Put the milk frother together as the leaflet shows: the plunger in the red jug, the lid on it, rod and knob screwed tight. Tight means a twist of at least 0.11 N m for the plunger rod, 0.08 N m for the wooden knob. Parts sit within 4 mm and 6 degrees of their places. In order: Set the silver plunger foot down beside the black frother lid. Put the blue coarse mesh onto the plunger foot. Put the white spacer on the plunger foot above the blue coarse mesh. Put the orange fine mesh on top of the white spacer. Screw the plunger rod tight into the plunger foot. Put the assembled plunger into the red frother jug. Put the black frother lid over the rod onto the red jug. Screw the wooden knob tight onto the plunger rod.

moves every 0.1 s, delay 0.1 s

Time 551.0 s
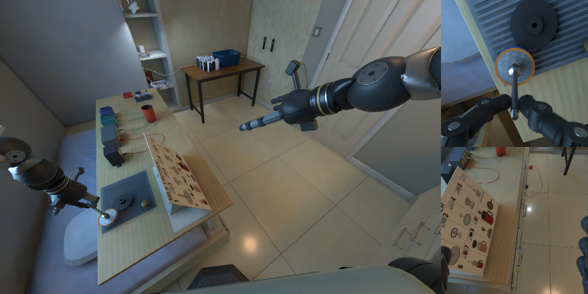C545 R531560341450562560577500564126t500425645i523574647m500574647r477574647e635536279 L373644311500600501600500509004t500512645i523398630m500490646r477398630e355548244

Lt500486493i500506505m500521489r500506505
L500496499t500484492i500506505m500524487r500506505
L501484500t500481490i500507505m500529483r500507505
L503470502500500499500t500480490i500507504r500507505
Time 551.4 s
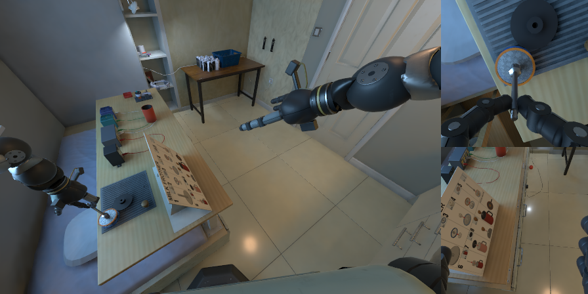C545 R531560341450562560577500564126t500425645i523574647m500574647r477574647e635536279 L373643311500600501600500509002t500511644i523406636m500491646r477405636e356548243

L507458508500498498500i500506504m500529483
L510451514501497496500i500506504r500504503e503481508
L512448518501496495500i500506503r500502501e506472513
L513449519501496495500i500503501m500530482r500501500e508467513
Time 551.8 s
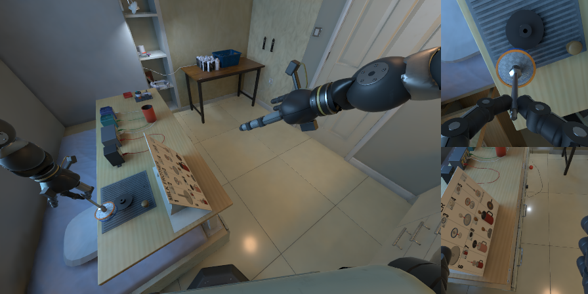C545 R531560341450562560577500564126t500425645i523574647m500574647r477574647e635536279 L375628315503600502599497511001t500510644i523413641m500491646r477412641e356544244

L513450519501496495500i500501501r500499499e510464512
L513449519502496495500i500503501e512464512
L513448519502496495500i500503501e513466512
L514450518501496495500i500501500e515468514
